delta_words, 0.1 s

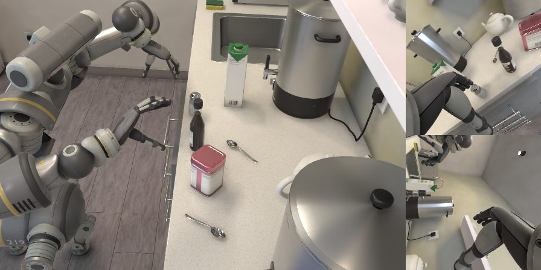R -69 547 688, 94 27 19, 6 -70 71, 81, tips 13 -10 103, 18 89 104, 3 90 105, -11 90 102, -24 88 86. L -110 647 1067, 0 100 0, -100 0 -2, 81, tips 13 10 103, 18 -89 104, 3 -90 105, -11 -90 102, -24 -88 86. Camera 824, 2 64 77, 100 -4 0

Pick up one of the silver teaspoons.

R right 9 down 23 near 6 tipaway 20 cw 1 tipleft 15 L left 1 up 1 tipaway 0
